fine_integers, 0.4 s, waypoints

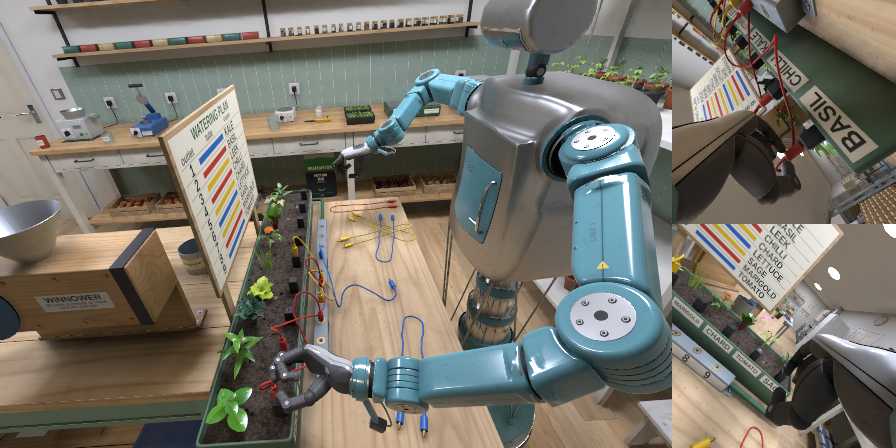R 444 -332 176, 36 0 -93, 93 0 36, 12, tips 17 28 106, 18 66 108, 6 44 74. L 610 417 148, 91 41 -2, -41 91 -7, 7, tips 18 -31 106, 18 -63 108, 6 -43 74. Base. Camera 479 717 652, 1 -84 -54, -100 3 -7
44442,-33164,17556,20173,20201,3735,1208,1737,2763,10645,1765,6585,10801,617,4356,7417,61019,41741,14813,-3955,15524,2725,715,1764,-3082,10623,1820,-6275,10760,623,-4318,7408,0,0,0

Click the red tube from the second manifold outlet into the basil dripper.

44442,-33156,17527,20171,20204,3732,1240,1696,2676,10701,1761,6598,10807,616,4358,7431,61015,41846,14860,-3408,15964,3356,799,1766,-3071,10611,1801,-6227,10766,617,-4361,7362,14,1,0
